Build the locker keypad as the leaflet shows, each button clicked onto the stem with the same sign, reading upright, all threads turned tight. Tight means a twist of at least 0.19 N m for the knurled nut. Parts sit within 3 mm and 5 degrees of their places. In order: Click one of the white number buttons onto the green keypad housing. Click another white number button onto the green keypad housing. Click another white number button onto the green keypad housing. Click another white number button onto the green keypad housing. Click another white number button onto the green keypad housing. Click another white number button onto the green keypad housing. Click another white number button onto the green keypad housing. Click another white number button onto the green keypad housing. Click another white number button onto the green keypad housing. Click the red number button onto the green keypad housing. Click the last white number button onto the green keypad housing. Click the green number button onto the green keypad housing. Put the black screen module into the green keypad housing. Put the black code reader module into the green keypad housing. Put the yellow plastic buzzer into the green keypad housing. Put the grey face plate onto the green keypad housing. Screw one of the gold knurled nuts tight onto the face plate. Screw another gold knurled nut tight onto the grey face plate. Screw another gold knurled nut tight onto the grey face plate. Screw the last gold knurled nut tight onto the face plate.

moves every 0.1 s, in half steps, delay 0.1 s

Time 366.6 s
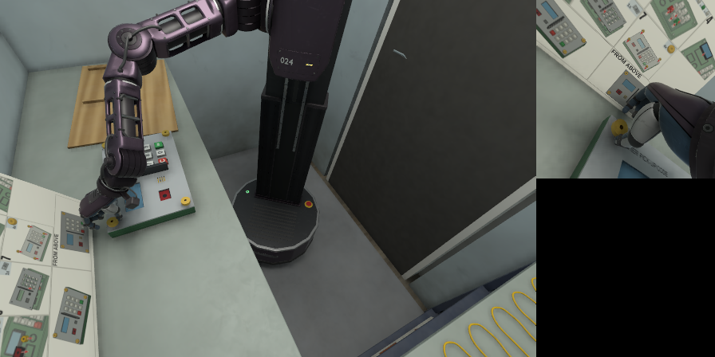C550 R408650329498600493409495459025t508511605i513560605m505537562r492534555l482532550e427573399

R538500531512500484500t504506499
R502496543516500500500t500501499e489484511
R486496546519498507500t498499500
R479498552519500509500
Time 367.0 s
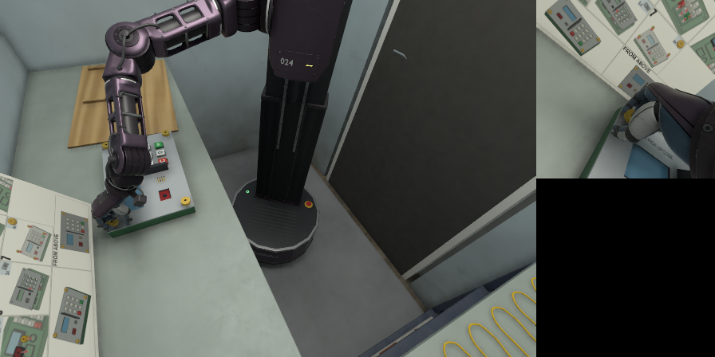C550 R414650332505600501409505459019t514520604i515565606m505537563r492534555l482532550e425570401

R462498529509502516500i499491499
R446498494494500524500i499489499
R466500466486500516500i500497500
R501500458484500500500
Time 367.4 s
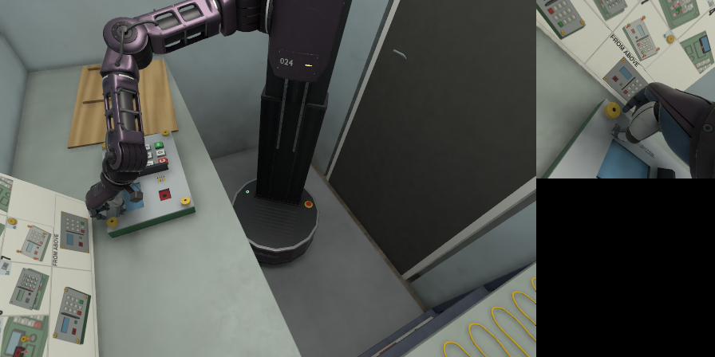C550 R405650336494600504409496459016t513519604i513559605m505537562r492534555l482532550e425571401

R519498457481500493500i500501500
R525498456481498493500
R545498475491500484500t511504501
R561498502504500476500t515510500e495486504
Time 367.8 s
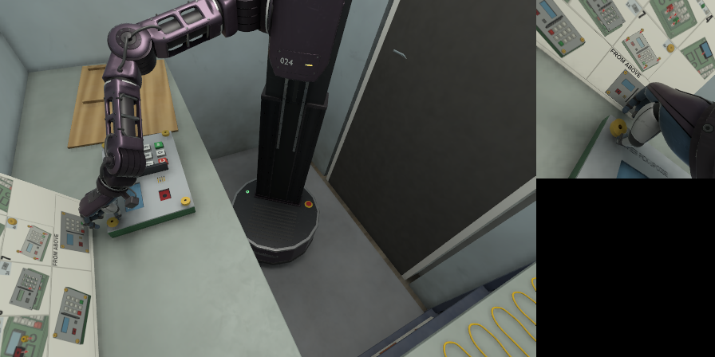C550 R408650329498600493409495459025t506511604i513560605m505537562r492534555l482532550e427573400

R537500529514500484500t506506500
R501498541516500500500t500502500
R484498548519500507500t497499500
R479498552519500509500
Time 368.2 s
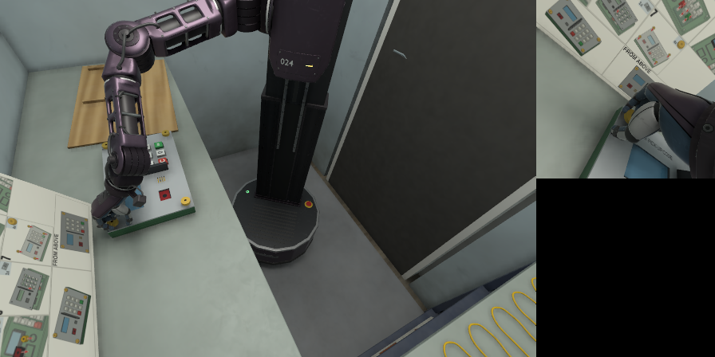C550 R414650332506600501409505459018t515519605i515564606m505537563r492534555l482532550e425570401

R461500532509500516500i498492500
R448498494494500524500i499490499
R466500466486500516500i500497500
R503500458484500500500
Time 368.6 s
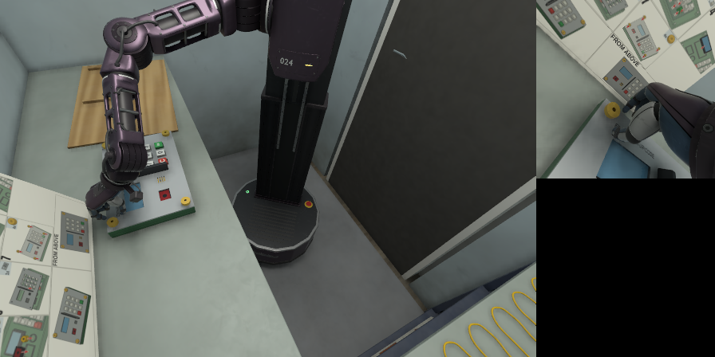C550 R405650336494600504409496459017t513518604i512559605m505537562r492534555l482532550e425572401

R519498457481500493500i500501500
R518496453480500495500e516506481
R510496462485500498500t511505501
Rt513512500
